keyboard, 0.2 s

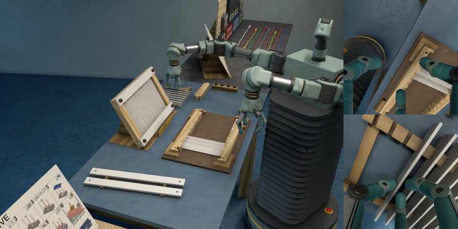R 12 1017 2116, 0 100 1, -36 1 -93, 18, tips 0 -18 146, 14 9 146, -14 8 146. L 325 855 1377, 0 100 0, -79 0 -61, 68, tips 0 42 147, 37 -21 146, -36 -21 146. Base. Camera 1886, 0 50 87, 100 0 0

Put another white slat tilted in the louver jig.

R> a1 f7 x1
